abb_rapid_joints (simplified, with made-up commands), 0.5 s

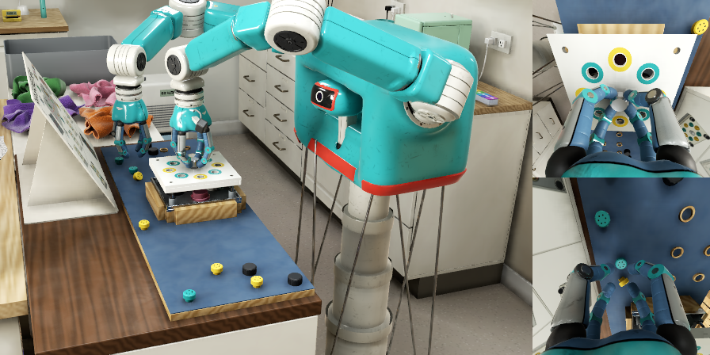R joints 91 52 -89 86 101 -78 -78, 520 -223 77, -1 0 -100, -63 78 0, 30, tips 0 -22 124, 21 0 123, 0 22 123, -22 0 123. L joints 121 19 -111 80 -48 63 109, 436 -22 114, -4 0 -100, 74 67 -3, 17, tips 0 14 122, 17 0 123, 0 -17 123, -14 0 122. Torso joints 447. Base. Camera 847 1300 656, -37 -84 -39, -92 39 3
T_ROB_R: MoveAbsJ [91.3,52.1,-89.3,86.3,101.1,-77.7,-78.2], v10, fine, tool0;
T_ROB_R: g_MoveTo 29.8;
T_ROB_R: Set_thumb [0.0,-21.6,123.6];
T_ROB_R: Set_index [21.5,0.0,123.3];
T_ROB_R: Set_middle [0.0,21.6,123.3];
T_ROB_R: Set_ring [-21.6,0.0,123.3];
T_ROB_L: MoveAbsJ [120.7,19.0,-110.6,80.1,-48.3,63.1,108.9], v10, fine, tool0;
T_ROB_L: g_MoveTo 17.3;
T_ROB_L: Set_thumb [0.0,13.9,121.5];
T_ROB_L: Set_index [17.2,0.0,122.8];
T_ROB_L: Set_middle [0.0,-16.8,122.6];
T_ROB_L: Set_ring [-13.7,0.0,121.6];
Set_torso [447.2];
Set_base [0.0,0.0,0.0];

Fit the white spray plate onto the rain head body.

T_ROB_R: g_MoveTo 30.2;
T_ROB_R: Set_thumb [0.0,-21.7,123.9];
T_ROB_R: Set_index [21.8,0.0,123.4];
T_ROB_R: Set_middle [0.0,21.9,123.4];
T_ROB_R: Set_ring [-22.0,0.0,123.4];
T_ROB_L: MoveAbsJ [119.0,17.9,-111.8,80.2,-49.6,60.8,109.5], v50, fine, tool0;
T_ROB_L: g_MoveTo 2.5;
T_ROB_L: Set_thumb [1.0,-12.1,101.5];
T_ROB_L: Set_index [-26.8,-3.0,81.7];
T_ROB_L: Set_middle [2.0,26.2,80.6];
T_ROB_L: Set_ring [23.3,-3.0,86.6];
Set_base [0.1,0.0,0.0];
